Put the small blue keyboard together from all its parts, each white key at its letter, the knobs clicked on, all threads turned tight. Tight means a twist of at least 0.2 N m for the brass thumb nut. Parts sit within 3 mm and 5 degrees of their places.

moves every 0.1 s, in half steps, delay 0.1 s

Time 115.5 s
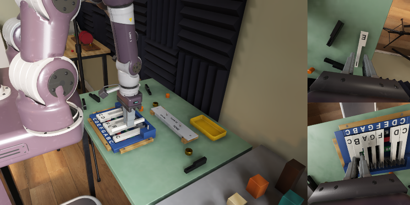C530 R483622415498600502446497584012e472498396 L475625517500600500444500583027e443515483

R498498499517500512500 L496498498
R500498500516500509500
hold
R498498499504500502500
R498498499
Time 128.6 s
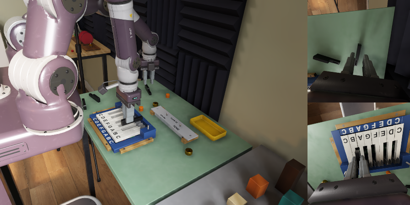C530 R482620418499600500446500584011e472496400 L500625513500600500595500530027e455526479

R500512500 L493520501
R500520500 L493528501
R499524497 L496526500
R499524497 L498516499
R499520497 L498508499
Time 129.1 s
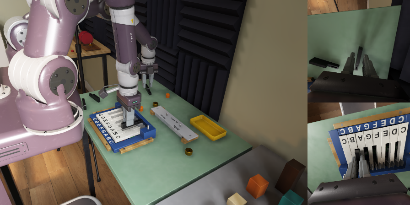C530 R482625418499600499446500584011e473500403 L499630513500600500595500530027e455530480

R498516499
R498510499
hold
R499502497
hold
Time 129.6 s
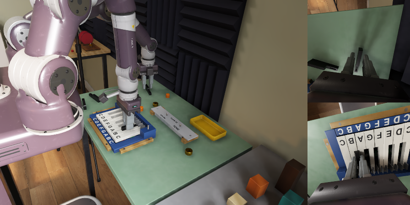C530 R482629418499600500446500584011e474503405 L499632513500600500595500530027e456531480

hold
R501502498500500500510 L501498498500500500482
R501502498500500500505
hold
R498500499 L499496497500500500496
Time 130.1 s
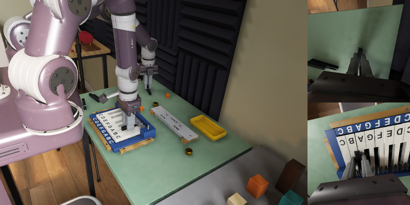C530 R482629418500600500445500584019e475503405 L499632513500600500595500530011e456531480

R498496499 L499494497
R498492499 L498490499500500500496
R499478497 L498476499500500500504
R499456497 L499452497
R502446490 L496436489500496500500
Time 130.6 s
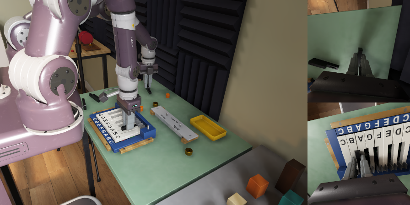C530 R482627418500600500445500584016e474501404 L499630513500600500595500530011e455529480

R507452479 L488432477500486500500
R520468454 L477444454500466500500
R539484423 L464466425500442500500
R550496398 L451484399499424502500
R556500385 L446494386499414502500
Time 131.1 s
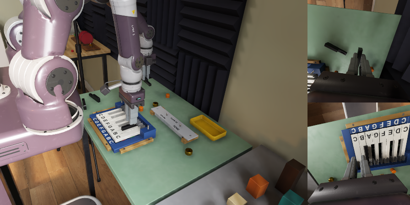C530 R487617409499600500446499584016e475492393 L494616504501600501585499553011e451513473

R557502383 L442498380497408501500
R554502388 L441498382497408501500
R544504406 L439498381497408501500
R529506434 L439500381497408501500
R514508464 L440500384497410501500
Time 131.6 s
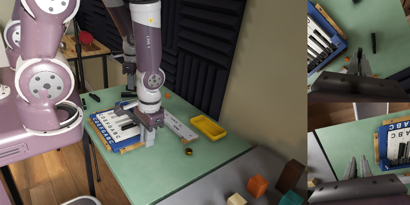C530 R501617381499600501446498584016e487492374 L480615473501600501519499598011e445499457

R505508485 L443502387497412501500
R502506496 L450508405497426501500
L464516434497446501500
L479520460497468501500
L490520483500486500500
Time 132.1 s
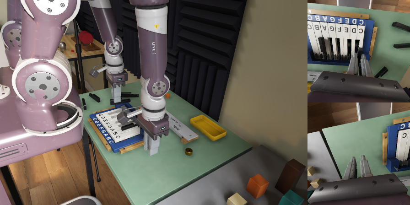C530 R503619377499600500446499584016e489493371 L467617447500600501451499587011e441495443

L496514494500496500500
L498506499
hold
hold
hold
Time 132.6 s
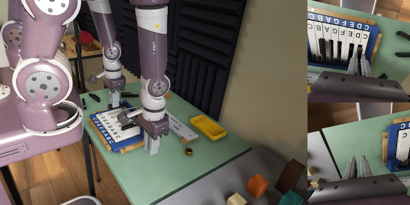C530 R503619377499600500445500584016e489493371 L466620445500600500446500584011e443497441

hold
hold
R497498501 L497500501
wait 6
L498500499
L498504499500498500500
L496512500
L496520500
L498524499
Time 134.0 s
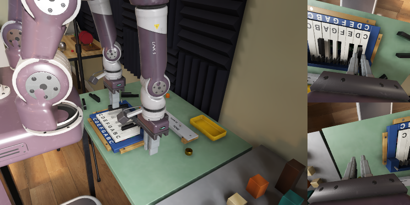C530 R503619377499600500446500584016e489493372 L466621445499600500445499584011e444498442

L498524499
L498520499
L497516501
L497508501
L497504501500498500500
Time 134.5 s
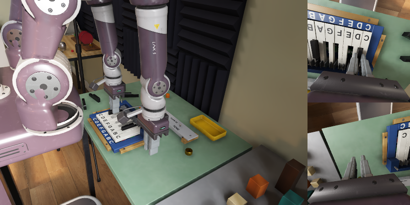C530 R503619377499600500446500584016e489493372 L466627445500600500445500584011e447503442

hold
hold
R497498501 L498502499499500502510
L498502499499500502505
hold
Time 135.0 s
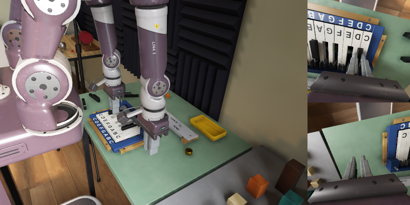C530 R503619377499600500446500584016e489493372 L466628445501600501445500583011e448503442

hold
hold
L497494501
L497486501
L498468499
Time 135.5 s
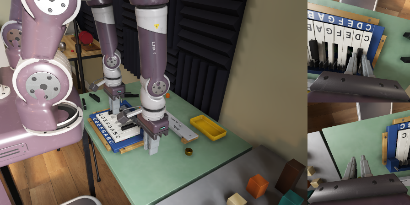C530 R503619377499600500446500584016e489493372 L466628445500600500445500583016e448503442

L499456502
L501460513500504500500
L503472532500510500500
L508486565500520500500
L516494597500528500510
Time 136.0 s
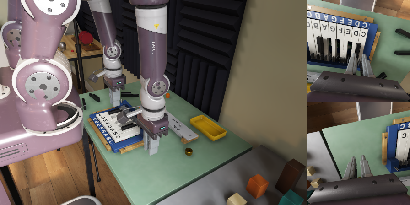C530 R503619377499600500446499584016e489493372 L467619448500600500447500585016e443496444

L518498617500534500500
L518500626500536500500
L519502625502536501500
L518504617503534499500
L513514589503526499500
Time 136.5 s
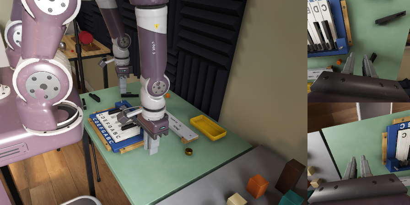C530 R503619377499600500446500584016e489493372 L472619478500600499475501597026e442500462

L509526559503518499500
L503526528
L500522509
L499512502
L498504499502502501500
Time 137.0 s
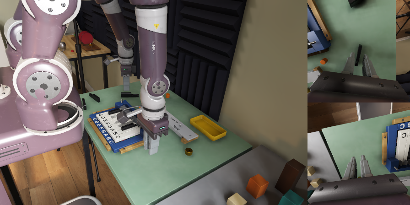C530 R503619377499600500445500584016e489493372 L474624492500600499489501599026e444507471

hold
hold
hold
L498502499
L498510499
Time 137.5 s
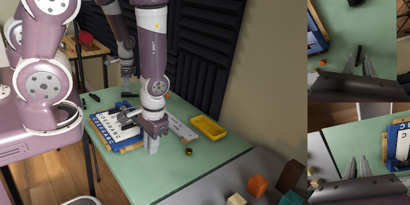C530 R503619377499600500445500584016e489493372 L474625492500600500490500599026e445508471

L498522499
L500530500
L500526500
L498518499
L496508498
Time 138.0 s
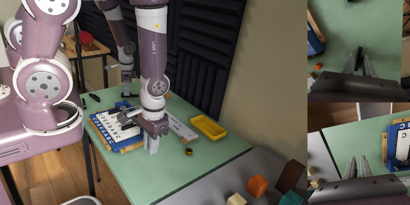C530 R503619377499600500446500584016e489493372 L474631492500600500490500599026e447512472

hold
L498498499
hold
L500498500500500500482
hold
L498498499
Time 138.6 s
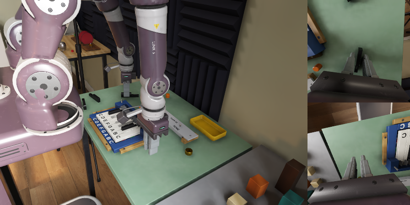C530 R503619377499600500446500584016e489493372 L474632492500600500490500599021e447513472

hold
hold
L498494499501500498496
L498486499500500500504
L498464499500500500500
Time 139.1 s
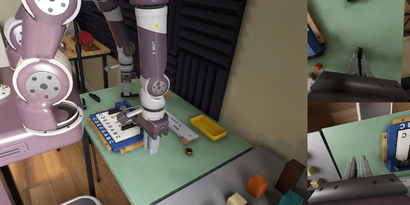C530 R503619377499600500446500584016e489493372 L474631492500600500490500599011e447513472

L499444497
L498434486500496500500
L497436468500492500500
L494454434500484500500
L491474402499476502500
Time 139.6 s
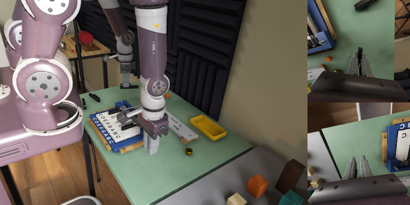C530 R503619377499600500446500584016e489493372 L473617487501600501485499599011e442502467

L489490381497470501500
L490498371497468501500
L489500368498466499500
L487502372498468499500
L488506390498472499500
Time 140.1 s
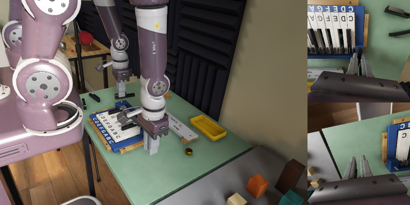C530 R503619377499600500446500584016e489493372 L471615455500600502458499591011e442495449

L491512413497478501500
L495518447496486500500
L497522477
L497518492498498499500
hold
